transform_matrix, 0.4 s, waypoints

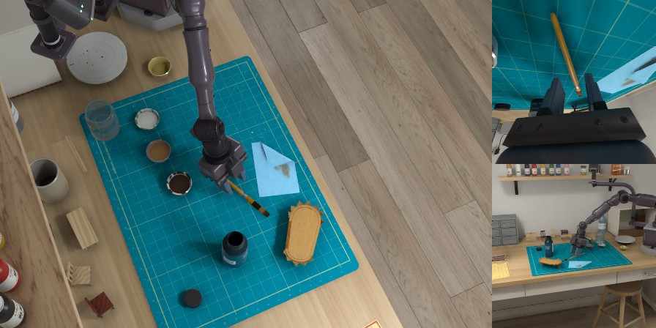R 389 -445 35, 33 -13 -93, 35 94 0, 36. Camera 572 -948 1321, -12 39 -91, 93 36 3
matrix: -0.876 0.348 0.334 0.389 0.324 0.938 -0.126 -0.445 -0.357 -0.003 -0.934 0.035; gripper: 0.036

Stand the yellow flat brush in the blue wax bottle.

matrix: -0.875 0.348 0.336 0.394 0.323 0.938 -0.128 -0.447 -0.359 -0.004 -0.933 0.022
